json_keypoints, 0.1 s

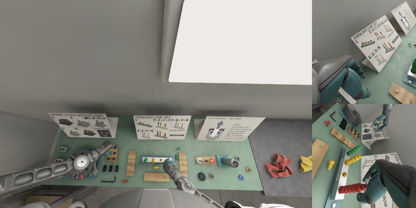R 95 -99 976, 32 -20 -92, 50 86 -1, 21, tips 15 22 124, 15 72 126, 6 43 74, -10 40 66. L 187 293 1025, -11 -18 -98, -88 47 1, 18, tips 15 -23 124, 15 -70 126, 6 -43 74, -10 -41 66. Base. Head 0 69. Camera 216 0 1817, 36 0 -93, 0 -100 0
{"right": {"points": [55.7, -74.8, 1087.3, 84.4, -116.1, 976.5, 104.8, -81.1, 976.1], "thumb": [15.3, 22.1, 124.3], "index": [15.2, 72.0, 125.7], "middle": [6.0, 43.4, 74.2], "ring": [-9.8, 40.3, 65.9]}, "left": {"points": [199.3, 314.5, 1142.1, 169.7, 302.4, 1024.9, 203.5, 284.3, 1024.5], "thumb": [14.7, -23.4, 124.4], "index": [15.0, -70.3, 125.6], "middle": [6.2, -43.2, 73.9], "ring": [-9.9, -40.6, 65.9]}, "base": [0.0, 0.0, 0.000], "head": [-0.001, 1.199]}

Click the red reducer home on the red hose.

{"right": {"points": [79.7, -88.2, 1095.0, 85.2, -115.5, 976.5, 105.7, -80.3, 976.4], "thumb": [15.5, 21.8, 124.3], "index": [14.8, 71.9, 125.8], "middle": [5.8, 43.8, 73.8], "ring": [-9.8, 40.4, 65.7]}, "left": {"points": [199.4, 314.3, 1142.1, 169.8, 302.3, 1024.9, 203.8, 284.2, 1024.5], "thumb": [14.8, -23.5, 124.4], "index": [14.8, -70.0, 125.5], "middle": [6.6, -43.4, 74.4], "ring": [-9.8, -40.6, 66.0]}, "base": [0.0, -0.1, 0.000], "head": [-0.004, 1.197]}
